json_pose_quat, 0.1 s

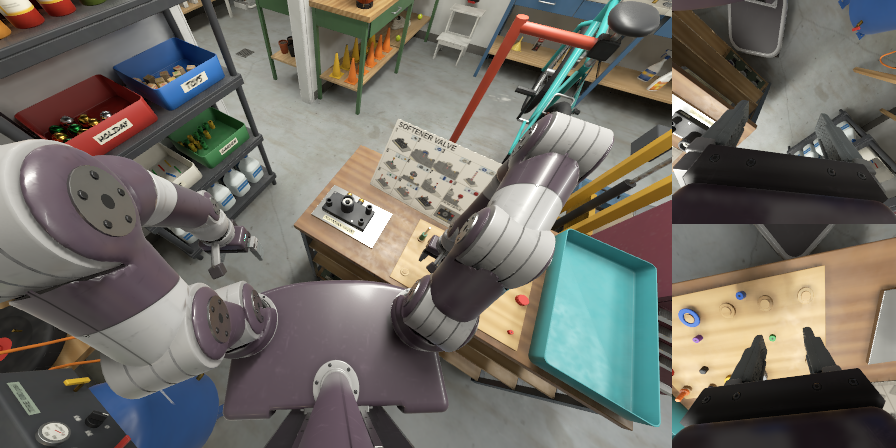R 255 -332 121, 0 1 -100, 56 83 1, 52. L 236 247 281, 0 0 -100, 0 100 0, 94. Base. Camera 7 -3 859, 48 -1 -88, -3 -100 0
{"right": {"position": [0.255, -0.332, 0.121], "rotation": [0.001, -0.293, -0.956, -0.006], "gripper": 0.052}, "left": {"position": [0.236, 0.247, 0.281], "rotation": [0.001, 0.000, -1.000, 0.001], "gripper": 0.094}, "base": [0.000, 0.000, 0.000]}

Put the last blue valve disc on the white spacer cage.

{"right": {"position": [0.211, -0.374, 0.111], "rotation": [0.003, -0.294, -0.956, -0.001]}, "left": {"position": [0.235, 0.247, 0.281], "rotation": [0.000, 0.000, -1.000, 0.000]}}
